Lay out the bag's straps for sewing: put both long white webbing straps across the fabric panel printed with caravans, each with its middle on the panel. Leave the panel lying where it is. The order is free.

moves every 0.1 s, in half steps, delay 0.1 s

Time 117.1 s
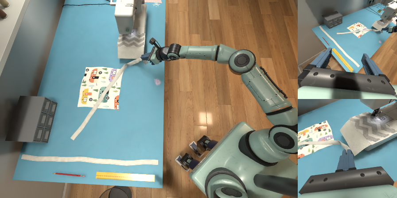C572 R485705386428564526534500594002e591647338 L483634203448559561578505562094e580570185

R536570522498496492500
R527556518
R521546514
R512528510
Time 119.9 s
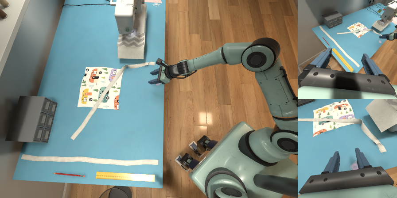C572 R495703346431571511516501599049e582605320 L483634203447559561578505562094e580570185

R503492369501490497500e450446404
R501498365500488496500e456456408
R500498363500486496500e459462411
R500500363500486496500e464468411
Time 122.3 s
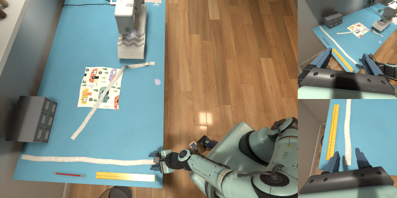C572 R495711236437577491486500599043e568602226 L483634203447559561578505562094e580570185

R486556494
R488550495e475542495
R494538496e479530502
R497530499e483522506
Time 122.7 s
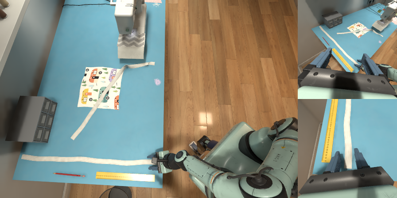C572 R493720235437577491486500599043e563610224 L483634203447559561578505562094e580570185

R500518500
R500510500
R502508499
hold
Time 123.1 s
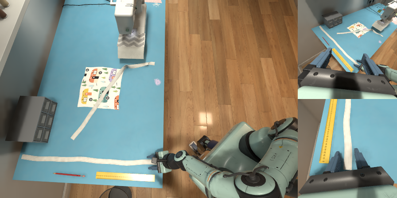C572 R493721235436576491486500599043e563611225 L483634203447559561578505562094e580570185

hold
R502508499499500498460
R502508499499500498460
R502508499499498498471
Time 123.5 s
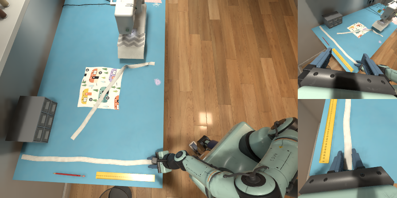C572 R493721235436576491486500599002e563611224 L483634203447559561578505562094e580570185

hold
hold
hold
R494472505500502500500e511480499
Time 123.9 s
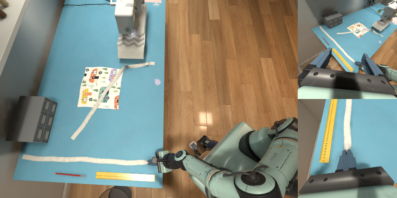C572 R493721235436576490485500599002e562611225 L483634203447559561578505562094e580570185

R488436513500504500500e526456503
R477396525499506503500e537432511
R473384536498508501500e539422532
R465380547501512502500e530418559
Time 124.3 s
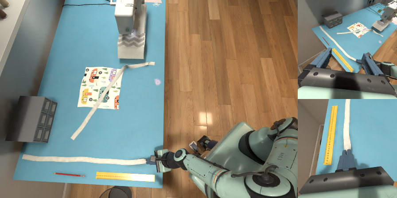C572 R490707239436576492488501599002e568601227 L483634203447559561578505562094e580570185

R459384557501514502500e524420584
R453390566501514502500
R451398576499514503500
R450406583500514504500
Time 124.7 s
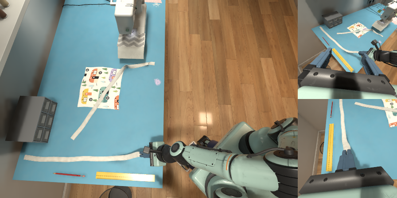C572 R482687250434575497496500600002e571588244 L483634203448559561578505562094e580570185

R448410589500514504500
R448416591501516506500
R446414597501516506500
R448416596501516506500
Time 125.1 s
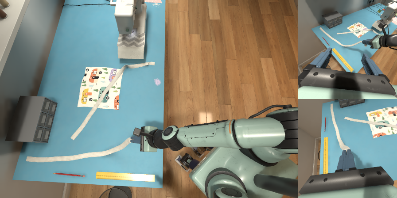C572 R473672266432573504506500600002e573583266 L483634203447559561578505562094e580570185

R447416599500514504500
R450422601498516505500
R451430608498516505500
R455444615501516506500e492522551
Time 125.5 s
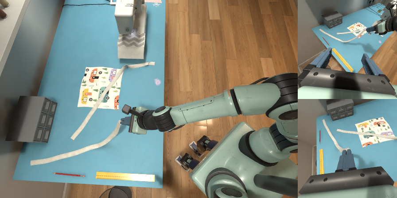C572 R464657284431571510516501599002e573586283 L483634203447559561578505562094e580570185

R458458620501516506500
R460470625502518508500
R463478631502518508500
R467482633504518507500
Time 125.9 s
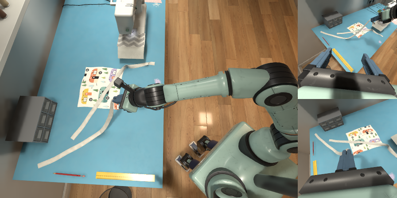C572 R457651306429568518526501597002e570592292 L483634203447559561578505562094e580570185

R471484633504518507500
R475488633504518507500
R481496635502518508500
R489504638501518506500
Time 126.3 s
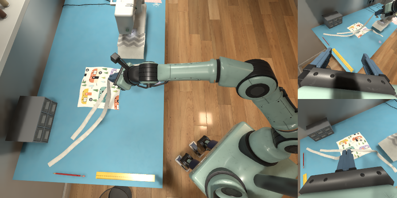C572 R452649330429565527536500593002e566601300 L483634203447559561578505562094e580570185

R494508635504518507500
R499510622503516505500
R498508602503514505500
R499506565
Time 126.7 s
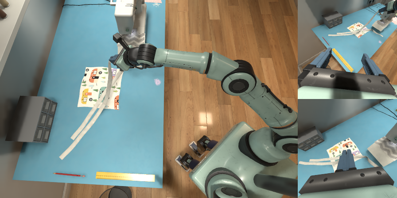C572 R451650352430563535545501589002e563614306 L483634203447559561578505562094e580570185

hold
hold
R500498500
hold
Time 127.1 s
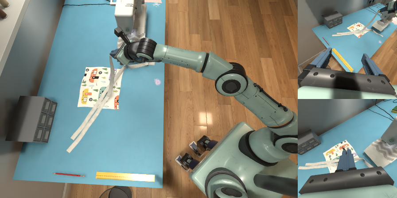C572 R451651356430562536547501589002e562617307 L483634203447559561578505562094e580570185

hold
hold
hold
hold
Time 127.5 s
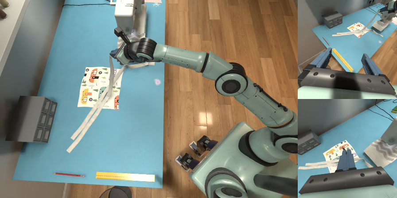C572 R451651356430562536546501589002e562617307 L483634203447559561578505562094e580570185

hold
hold
hold
hold
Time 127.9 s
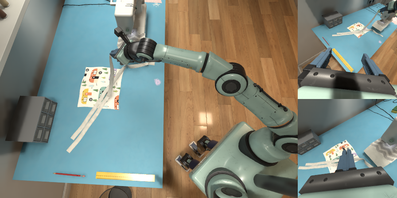C572 R451651356430562536546501589002e562617307 L483634203447559561578505562094e580570185

hold
hold
hold
hold
